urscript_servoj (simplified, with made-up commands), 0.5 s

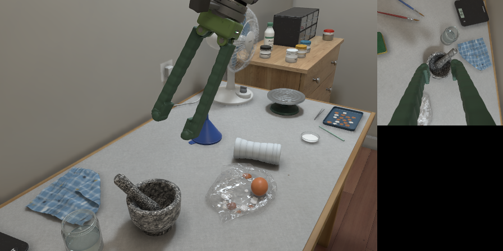R joints -21 31 119 56 27 -154, 540 309 298, 8 43 -90, 80 50 32, 52. Torso joints 113. Camera 11 508 592, 81 -35 -48, -41 -91 -3
servoj([-0.3675, 0.5360, 2.0774, 0.9785, 0.4661, -2.6927])
rq_move(161)
set_torso([0.113])

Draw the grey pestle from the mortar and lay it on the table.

servoj([-0.2799, 0.7043, 2.0344, 1.3725, 0.6028, -2.8465])
